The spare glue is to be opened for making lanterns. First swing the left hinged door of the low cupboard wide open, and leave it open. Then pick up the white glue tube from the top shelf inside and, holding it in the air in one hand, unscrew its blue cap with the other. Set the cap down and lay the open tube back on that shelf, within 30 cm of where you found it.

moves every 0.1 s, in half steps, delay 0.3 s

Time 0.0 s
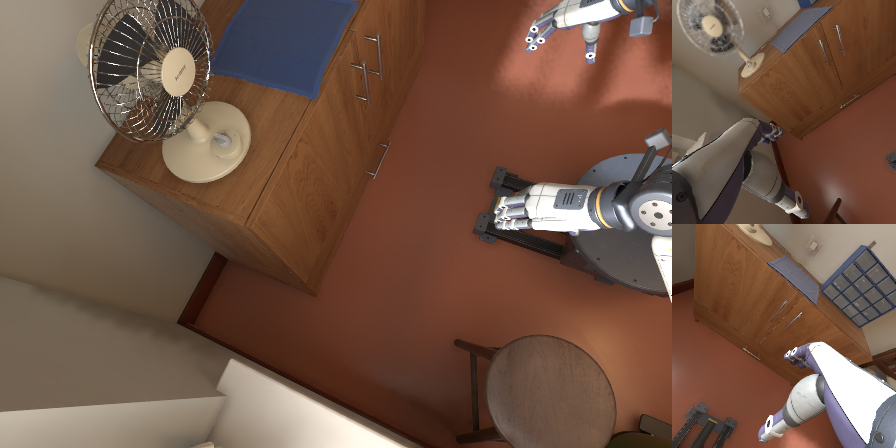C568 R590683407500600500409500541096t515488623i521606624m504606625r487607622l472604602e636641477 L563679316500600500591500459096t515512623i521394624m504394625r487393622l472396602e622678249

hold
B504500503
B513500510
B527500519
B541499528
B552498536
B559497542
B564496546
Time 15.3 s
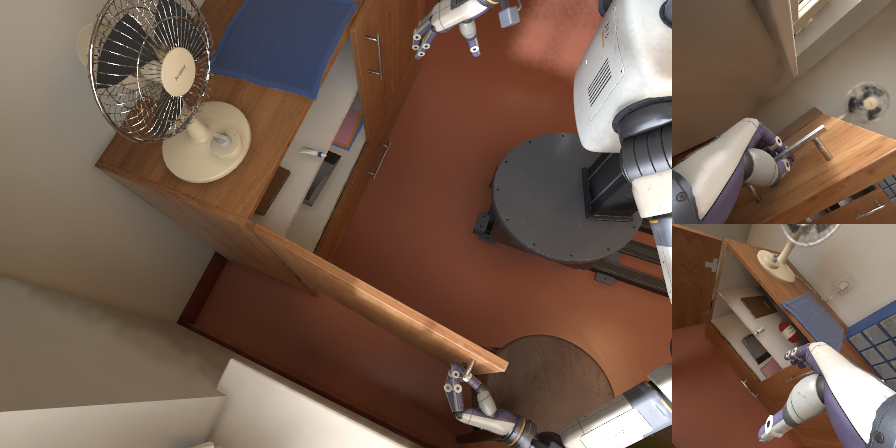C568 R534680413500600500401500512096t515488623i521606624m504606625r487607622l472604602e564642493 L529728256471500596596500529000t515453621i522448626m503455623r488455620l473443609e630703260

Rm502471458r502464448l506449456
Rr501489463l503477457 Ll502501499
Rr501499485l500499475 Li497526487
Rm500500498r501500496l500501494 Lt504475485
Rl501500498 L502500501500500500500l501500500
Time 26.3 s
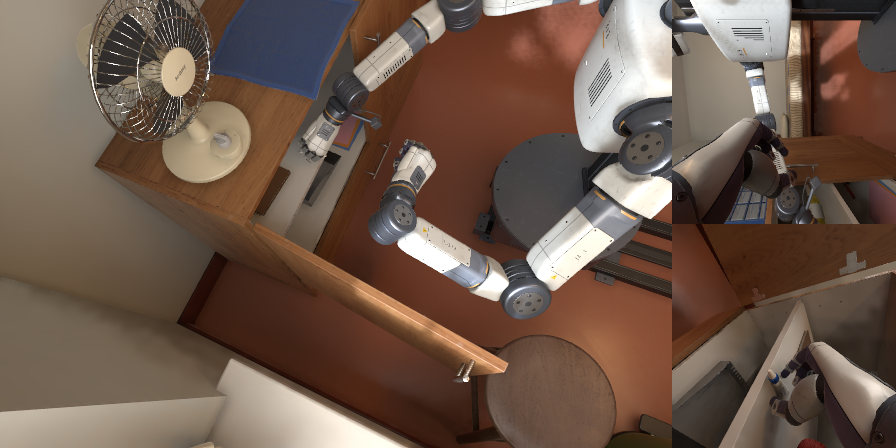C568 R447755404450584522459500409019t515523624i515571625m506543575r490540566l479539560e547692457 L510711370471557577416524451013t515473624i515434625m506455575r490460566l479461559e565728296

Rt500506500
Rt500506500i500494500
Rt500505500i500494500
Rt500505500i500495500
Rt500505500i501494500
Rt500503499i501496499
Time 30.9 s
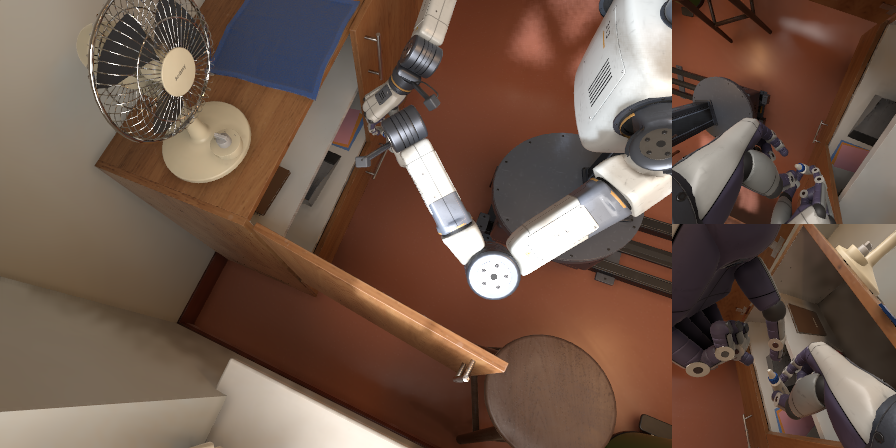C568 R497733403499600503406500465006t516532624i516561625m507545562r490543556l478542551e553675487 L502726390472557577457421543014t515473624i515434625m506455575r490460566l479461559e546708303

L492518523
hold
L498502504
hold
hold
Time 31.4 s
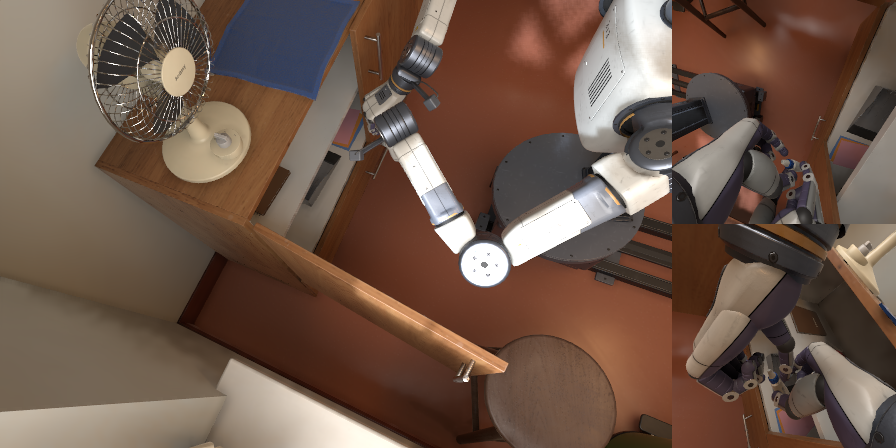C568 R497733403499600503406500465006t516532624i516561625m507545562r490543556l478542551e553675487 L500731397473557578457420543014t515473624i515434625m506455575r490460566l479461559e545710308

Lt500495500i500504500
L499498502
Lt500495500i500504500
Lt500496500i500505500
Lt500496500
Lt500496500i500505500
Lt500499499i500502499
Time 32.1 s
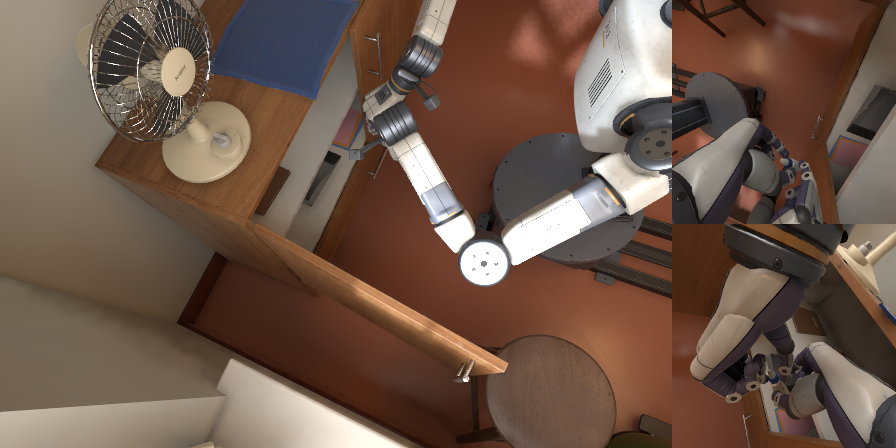C568 R497733403499600503406500465006t516532624i516561625m507545562r490543556l478542551e553675487 L500731397473556578457420543007t515468624i515438625m506455575r490460566l479461559e545710308

Lt501495498i501506498m500500499r500500499l500500499
Lt501490496i502510496m500500497r500500497l500500497
Lt502489497i502510497l501500497
L500500500503492488500t501490497i502510497m500500497r500500497
L500500500510478467500m500500497r500500497l501499498
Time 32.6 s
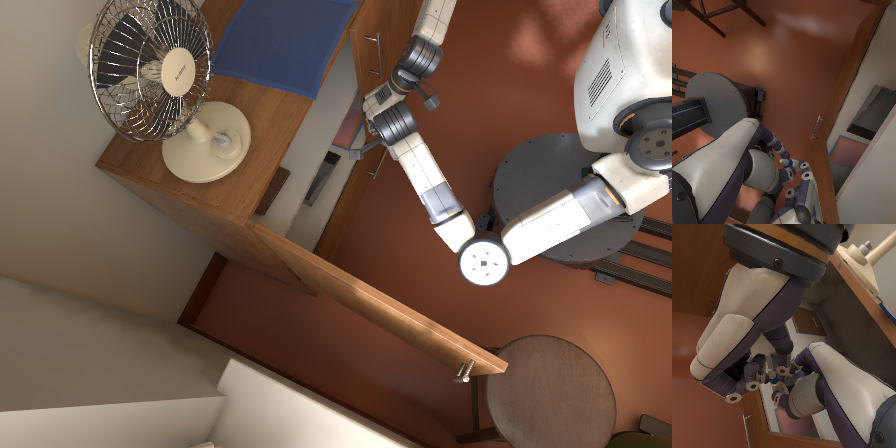C568 R497733403499600503406500465006t516532624i515561625m507545562r490543556l478542551e553675487 L500731397473556578457420543003t515466624i516441625m506455575r490460566l479461559e545710308

L500500500520460445500m500500497l500500498
L500500500527446426500m500500497r500500497l500500498
L500500500530438413500t503490497m500500497l500500498
L500500500532434409500m500500497r500499497l500499498
L500502500532434409500
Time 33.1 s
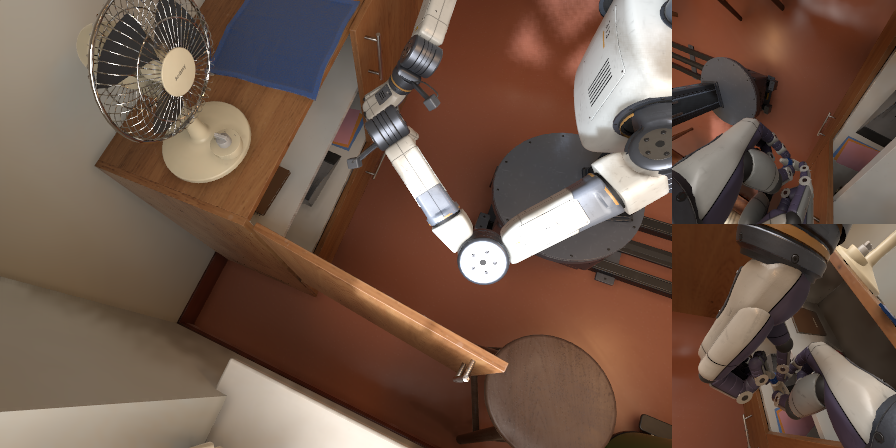C568 R497733403499600503406500465006t515532624i515561625m507545562r490543556l478542551e553675487 L500731397473557578438428531002t514465624i517441625m506454570r490460561l479460555e545711310

L501500498531434411500m500500497r500499498l500499498
L501500498532434409500e548560491
L500500500532434409500
L500502500532436409500m500501498r499499499l500499499
L500502500532434409500
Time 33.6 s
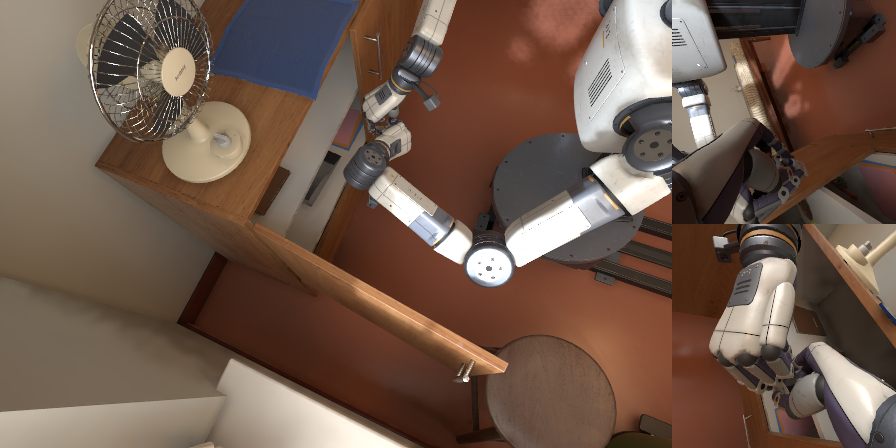C568 R497733403499600503406500465006t515532624i515561625m507545562r490543556l478542551e553675487 L500730397473557578406501467002t515465624i517441625m506454565r490459557l478459552e553724310

L500502500531434411500
L502500501532434409500
L500500500531434411500
L500500500532432409500
L500500500527444426500
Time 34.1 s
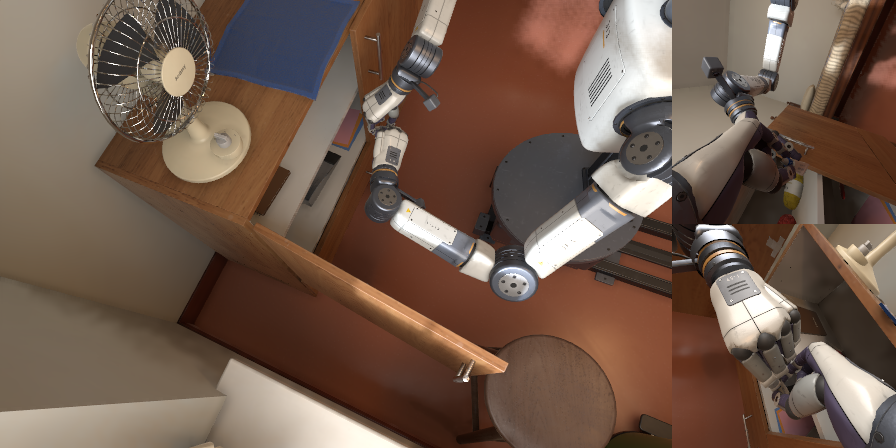C568 R497733403499600503406500465006t515532624i515561625m507545562r490543556l478542551e553675487 L499731397473557578457565438002t515465624i517441625m506455563r490458556l478458551e566736305

L502500501519464454500e523490464
L500500500511480476500
L500500500507488484500
L500498500504490486500
L499500502505490485500
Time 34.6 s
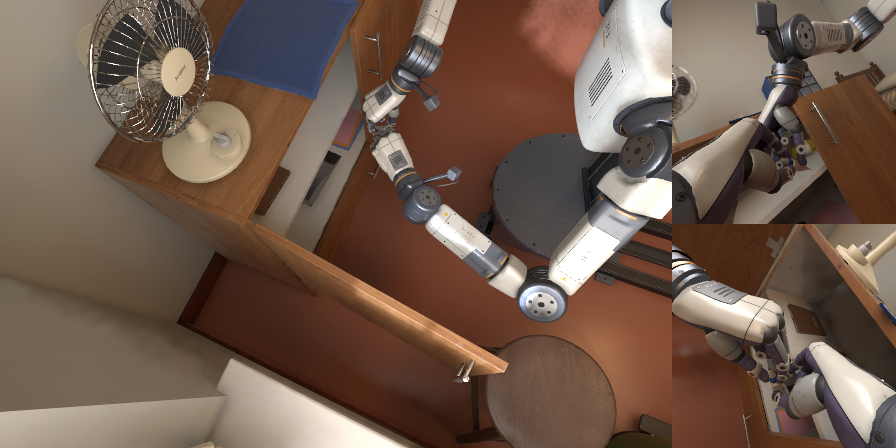C568 R497733403499600503406500465006t515532624i515561625m507545562r490543556l478542551e553675487 L500731397473556578537581454002t515465624i517441625m506455563r490458556l478458551e579737294

L500500504505490485500
L500500504505490485500t503490497r500499500e460428458
L504496506506490487500
L503498503507490485500e434378457
L500500496507488485500e446396474
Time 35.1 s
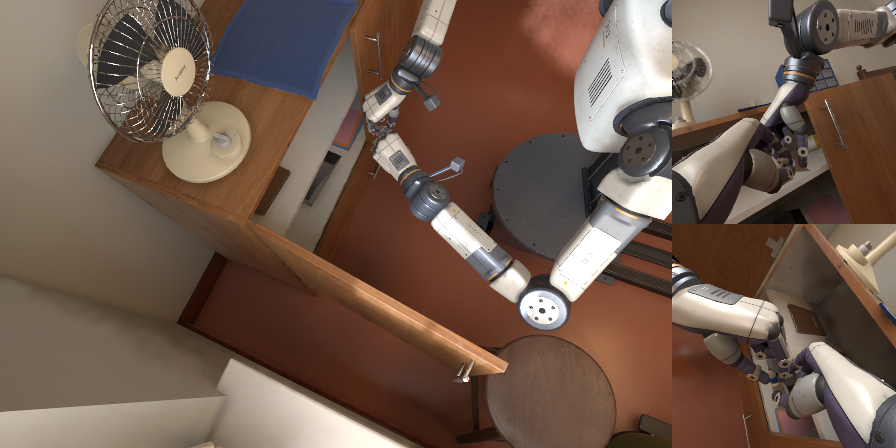C568 R497733403499600503406500465006t515532624i515561625m507545562r490543556l478542551e553675487 L500731397473556578550577461002t515465624i517442625m506455563r490458556l478458551e577732289

Rt504511497 L497504492505488485500
L498504495506484476500
L500500500512474464500
L500502500511472461500
L502504501507482475500
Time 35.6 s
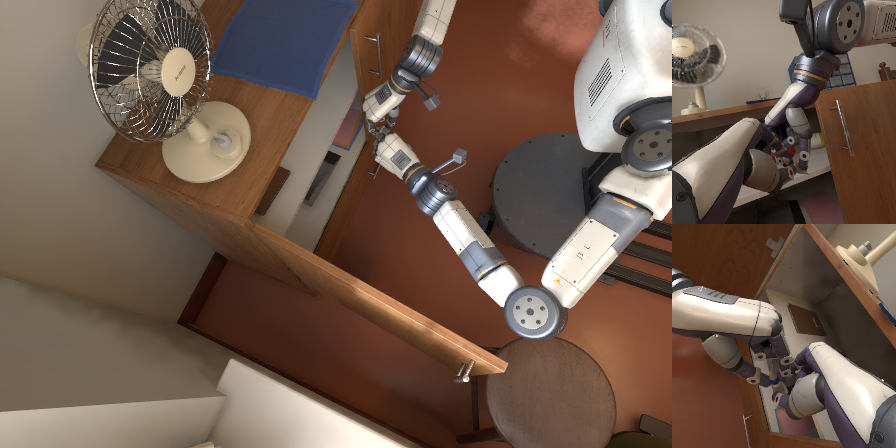C568 R497733403499600503406500465006t515532624i516560625m507545562r490543556l478542551e553675487 L500730397473555579562573471002t517465624i517442625m506455563r490457556l478458551e565709280

hold
hold
hold
Rt500509498i501492498 Lt500495499i500506498
Rt500507498i501493498 Lt500499500i500501500
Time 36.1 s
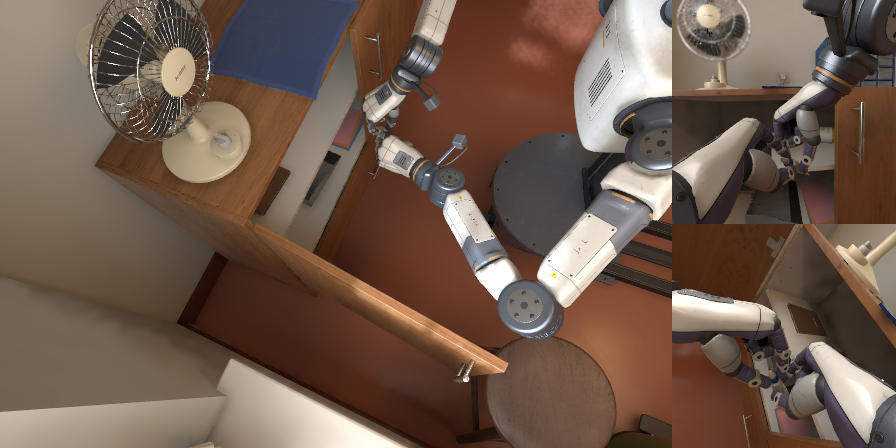C568 R497733403499600503406500465006t516532624i516560625m507545562r490543556l478542551e553675487 L500731397473556578580558487002t517465624i517442625m506455563r490457556l478458551e560702281

Rt500506499i501494499m500500501l500500501 Lt500502500i500498500
Ri501495499m500500502r500499501l501499501 Lt500504500i500496500
Rt501505499r500499502l501499502 Lt500506500i500493500m500500502r500501502l500501501
Ri500495499m500499502r500499502 Lt499505500i499494500m500502504l500502504
Rt500504499m500499502r500499502l500499502 Lm500501507r500502506l501503504
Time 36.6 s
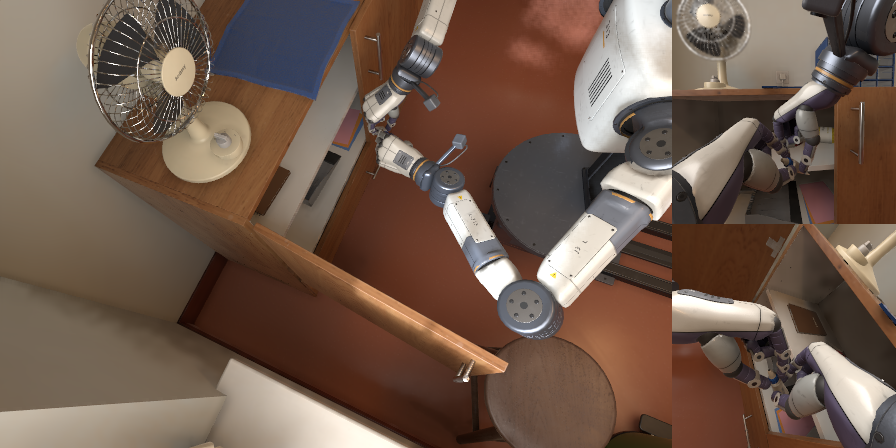C568 R497733403499600503406500465007t516531624i516561625m507545563r490543556l478542551e553675487 L500731397473556578580558486004t517467624i516440626m506455563r490457556l478458551e560702281

Rm500499502 Lt499501500i499499500m500500504r500501504l501501505
Ri501495498m500500502r500500501 L500498500496508509500m500500502
Rr500500501l501500501 L499498502490522528500m500500502r500500502l500500503
Ri501496499m500500502 L499498502486528540500r500500502
Rr500500501 L500502500489524534500m500500502r500500502l500500502
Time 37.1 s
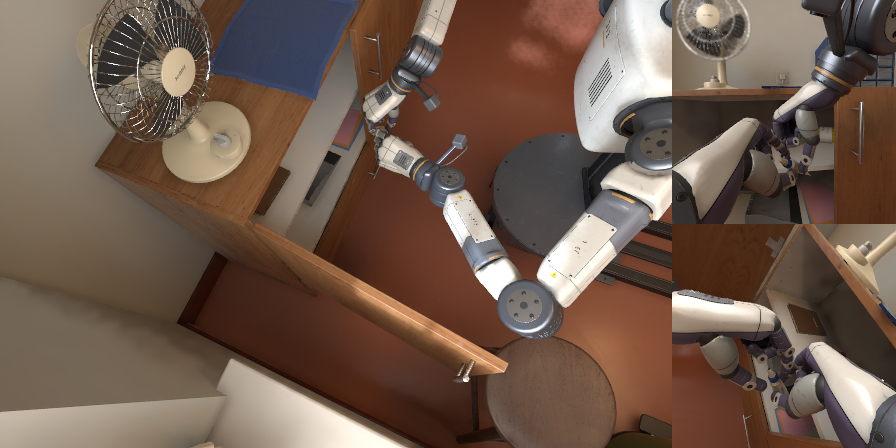C568 R497733403499600503406500465006t516531624i515561626m507544566r490542559l478540553e553675487 L500731397473556578580558486012t516472624i516433626m506456569r490460561l478461555e560702281

L504498506493518525500m500500502r500500502e539576511
L503498503494514519500m500500502r500500502l501500501
L500502500493512516500m500500502
L494504493493510516500m500500502r500500501e568622555
L496504494494510517500
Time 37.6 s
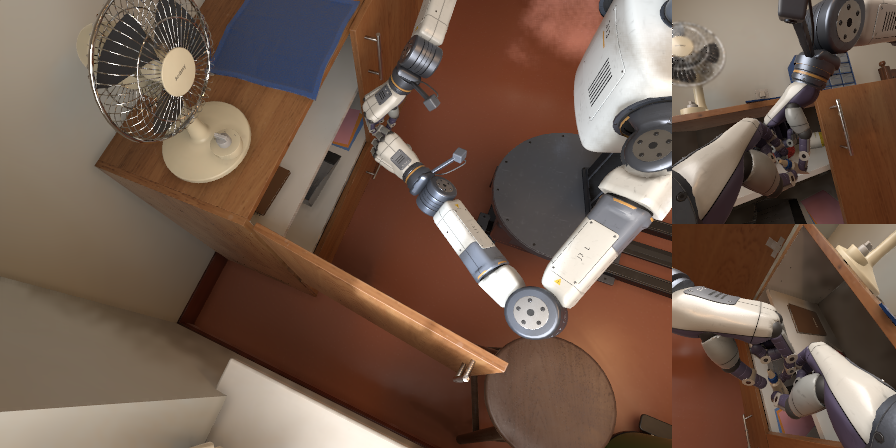C568 R497733403499600503406500465006t516531624i516562626m507544568r490542560l479540554e553675487 L500730398473556578560574468013t515473624i515433626m506457571r490459564l478461559e566713281

L498500495496510518500
L498496499496512518500
L500498500494512517500
L500498500494512517500
L500500500490520526500
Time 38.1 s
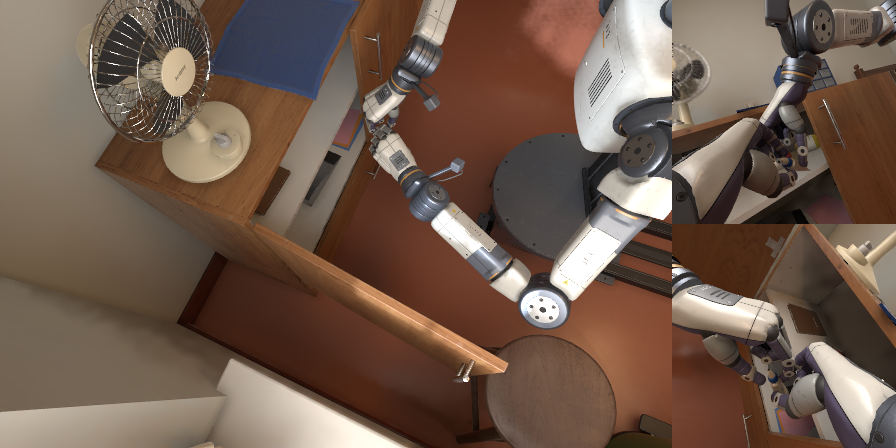C568 R497733403499600503406500465006t516531624i516562626m507544568r490542560l479540554e553675487 L500731397473557578545579458012t515473624i515433626m506457574r490460566l479461559e579736292

L499500502481538551500
L499500502473554575500
L500498500471564590500
L500498500469568593500
L500498500466568594500
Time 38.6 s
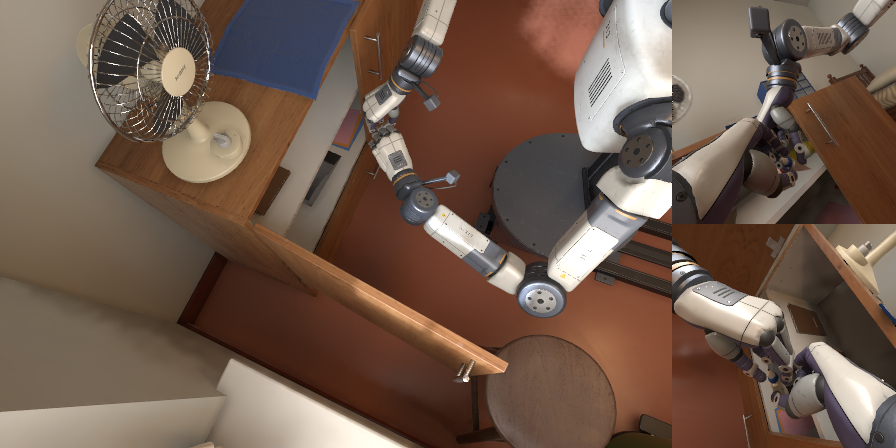C568 R497733403499600503406500465006t516531624i516562626m507544568r490542560l479540554e553675487 L500731397473557578518582446012t515473624i515433626m506457574r490460566l479461559e578741299

L500500500464568594500
L500500500464568594500
L500500500466568594500
L500500500466568594500
L501500498466568594500
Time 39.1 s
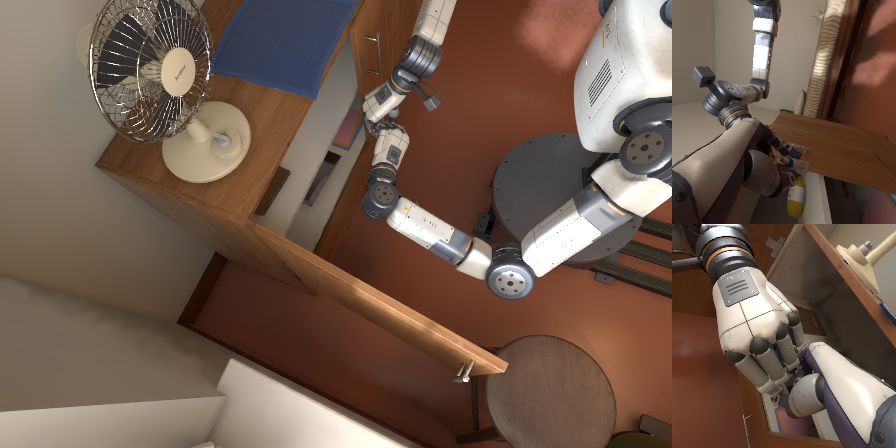C568 R497733403499600503406500465006t516531624i516562626m507544568r490542560l479540554e553675487 L499731397472556578430544443012t515473624i515433626m506457574r490460566l479461559e560732307

L500500500465566592500e466454511
L500500500467568593500
L500500500467568593500
L500500500470562585500t499501500
L500498500477546566500
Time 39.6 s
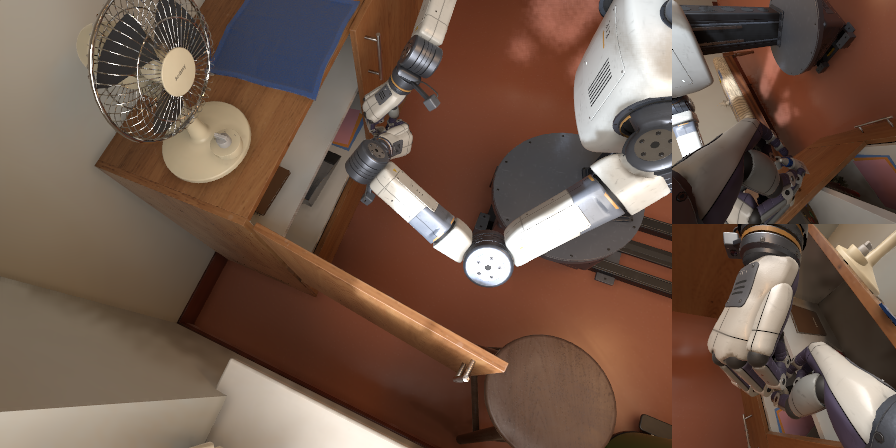C568 R497733403499600503406500465006t516531624i516562626m507544568r490542560l479540554e553675487 L500731397472555578408462494012t515472624i515433626m506457574r490460566l479461559e548718311

L502498501485528539500
L501498498492512518500
L500500500498504505500
hold
hold
